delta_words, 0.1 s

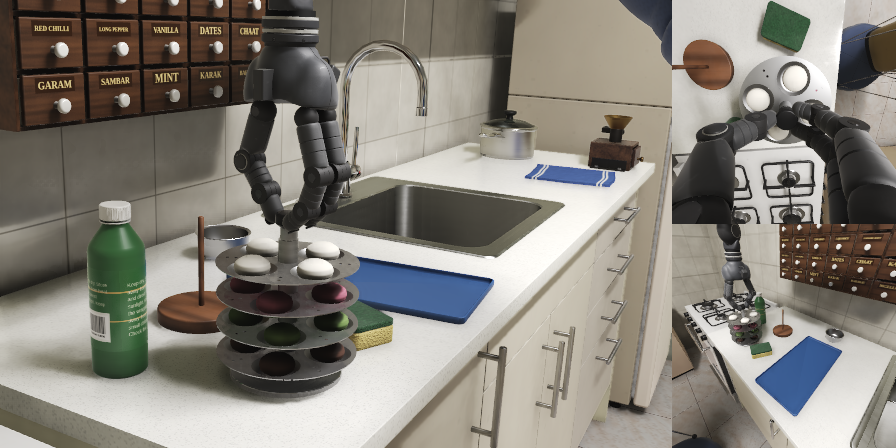R -46 203 832, 1 100 -1, 79 -1 -61, 17, tips 0 -20 175, 15 20 177, -15 20 177. Camera 1307, 1 25 97, 100 -4 0

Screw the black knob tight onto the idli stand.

R right 1 down 5 away 1 cw 20 close 14t500528486i500476490m500476490
